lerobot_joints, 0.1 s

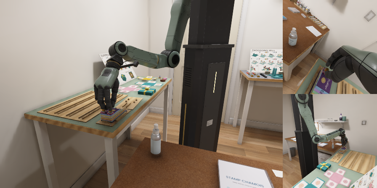R joints -96 9 98 20 -75 -33, -57 520 84, 0 1 -100, -63 78 0, 15, tips 19 39 148, 30 73 150, 8 73 149, -13 48 80. Torso joints 735. Base. Camera -705 721 342, 84 -46 -30, -49 -87 -1
{"j1.pos": -96.0, "j2.pos": 8.8, "j3.pos": 97.6, "j4.pos": 19.6, "j5.pos": -74.7, "j6.pos": -32.8, "grip.pos": 13, "thumb_x.pos": 19.1, "thumb_y.pos": 39.4, "thumb_z.pos": 148.2, "index_x.pos": 30.4, "index_y.pos": 73.1, "index_z.pos": 149.5, "middle_x.pos": 8.3, "middle_y.pos": 73.3, "middle_z.pos": 149.3, "ring_x.pos": -13.3, "ring_y.pos": 48.3, "ring_z.pos": 79.5, "t1.pos": 735.0, "forward.pos": 0.0, "left.pos": 0.0, "turn_left.pos": 0.0}

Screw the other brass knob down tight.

{"j1.pos": -93.0, "j2.pos": 12.7, "j3.pos": 92.3, "j4.pos": 28.7, "j5.pos": -81.2, "j6.pos": -50.9, "grip.pos": 13, "thumb_x.pos": 19.2, "thumb_y.pos": 39.5, "thumb_z.pos": 148.4, "index_x.pos": 30.4, "index_y.pos": 73.2, "index_z.pos": 149.5, "middle_x.pos": 8.4, "middle_y.pos": 73.4, "middle_z.pos": 149.3, "ring_x.pos": -13.3, "ring_y.pos": 48.4, "ring_z.pos": 78.8, "t1.pos": 735.0, "forward.pos": 0.1, "left.pos": 0.0, "turn_left.pos": 0.0}
